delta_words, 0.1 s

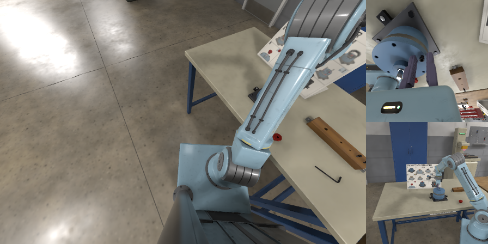R 528 468 437, 0 100 1, 98 0 18, 21. Camera 1429, 0 90 43, 100 0 0

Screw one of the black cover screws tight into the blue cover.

R left 2 away 4 ccw 29
